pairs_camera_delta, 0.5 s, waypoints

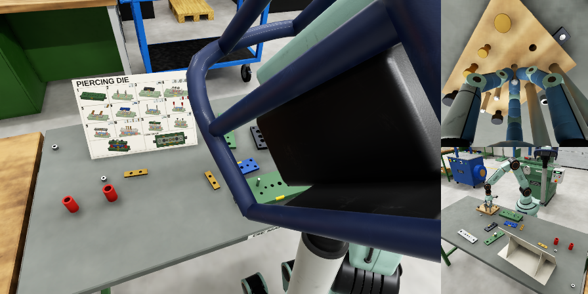R 437 41 944, -3 68 73, -50 -64 58, 6, tips 0 -10 146, 10 6 146, -9 5 146. Base. Camera 759, 3 -69 -73

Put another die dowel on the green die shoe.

position x=+0 y=-12 z=-14 grip=-6 thumb thumb_x=+0 thumb_y=+6 thumb_z=-3 index index_x=-8 index_y=-5 index_z=-4 middle middle_x=+8 middle_y=-5 middle_z=-5
